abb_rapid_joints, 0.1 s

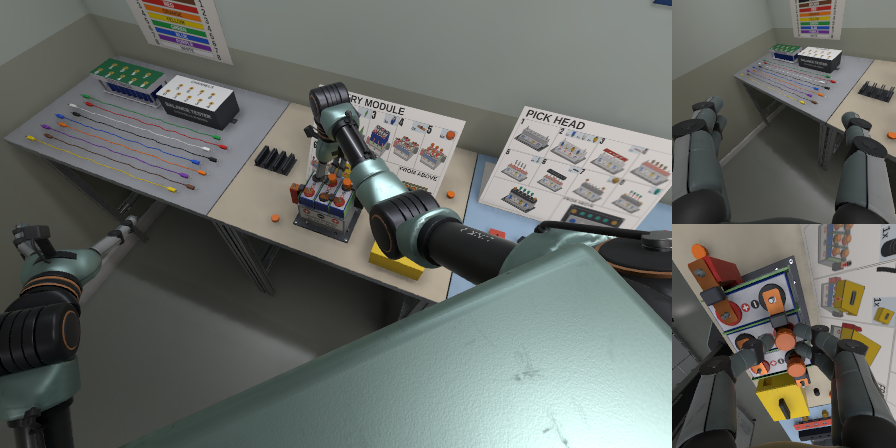R joints 41 -1 57 -1 -98 61, 620 -224 159, 0 0 -100, 49 -87 0, 21, tips 0 -19 145, 12 18 147, -12 20 146. L joints -13 17 136 0 -55 92, 530 283 348, 93 4 -37, -5 -97 -25, 126, tips 0 75 145, 12 -74 147, -12 -74 147. Torso joints 935. Base. Camera 117 -26 800, 47 -20 -86, -39 -92 0
T_ROB_R: MoveAbsJ [40.7,-1.4,57.2,-1.1,-98.1,61.1], vmax, fine, tool0;
T_ROB_R: g_MoveTo 21.4;
T_ROB_R: Set_thumb [0.0,-19.4,144.8];
T_ROB_R: Set_index [11.5,18.5,146.6];
T_ROB_R: Set_middle [-11.5,19.6,146.2];
T_ROB_L: MoveAbsJ [-13.0,17.3,135.7,0.1,-54.6,92.2], vmax, fine, tool0;
T_ROB_L: g_MoveTo 126.1;
T_ROB_L: Set_thumb [0.0,75.1,145.4];
T_ROB_L: Set_index [11.5,-74.1,146.5];
T_ROB_L: Set_middle [-11.5,-74.1,146.5];
Set_torso [934.6];
Set_base [0.0,0.0,0.0];

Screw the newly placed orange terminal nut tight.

T_ROB_R: MoveAbsJ [40.6,-1.4,57.3,-1.2,-98.1,46.8], vmax, fine, tool0;
T_ROB_R: g_MoveTo 14.0;
T_ROB_R: Set_thumb [0.0,-15.9,145.4];
T_ROB_R: Set_index [11.5,13.2,146.6];
T_ROB_R: Set_middle [-11.5,15.4,146.2];
Set_base [-0.1,0.0,0.0];
